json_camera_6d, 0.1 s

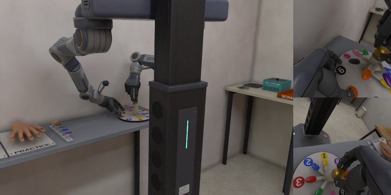R -63 7 1475, -1 97 25, -20 25 -95, 21, tips 16 26 124, 23 62 125, 6 62 125, -10 42 56, -22 42 51. L -145 80 1507, 70 71 9, -13 25 -96, 47, tips 15 -4 124, 15 -89 124, 6 -43 74, -10 -40 66, -21 -39 60. Base. Camera 1213, 1 -97 -26
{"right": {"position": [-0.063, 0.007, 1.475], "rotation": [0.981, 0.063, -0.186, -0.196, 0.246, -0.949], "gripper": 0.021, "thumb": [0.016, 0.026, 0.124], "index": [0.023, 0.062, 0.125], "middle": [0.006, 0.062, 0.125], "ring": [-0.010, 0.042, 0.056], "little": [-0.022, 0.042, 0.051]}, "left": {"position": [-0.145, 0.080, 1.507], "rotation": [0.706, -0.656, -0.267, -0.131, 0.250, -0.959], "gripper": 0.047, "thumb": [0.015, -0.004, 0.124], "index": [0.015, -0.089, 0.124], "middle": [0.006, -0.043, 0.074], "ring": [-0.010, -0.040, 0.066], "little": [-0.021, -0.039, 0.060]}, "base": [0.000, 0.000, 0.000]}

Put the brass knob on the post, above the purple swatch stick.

{"right": {"position": [-0.062, 0.011, 1.476], "rotation": [0.980, 0.064, -0.186, -0.196, 0.247, -0.949], "gripper": 0.006, "thumb": [0.017, 0.042, 0.120], "index": [0.022, 0.053, 0.122], "middle": [0.006, 0.055, 0.122], "ring": [-0.010, 0.043, 0.056], "little": [-0.022, 0.042, 0.051]}, "left": {"position": [-0.145, 0.085, 1.508], "rotation": [0.707, -0.655, -0.268, -0.131, 0.251, -0.959], "gripper": 0.047, "thumb": [0.015, -0.004, 0.123], "index": [0.015, -0.090, 0.124], "middle": [0.006, -0.043, 0.074], "ring": [-0.010, -0.041, 0.066], "little": [-0.021, -0.039, 0.060]}, "base": [0.000, 0.000, 0.000]}
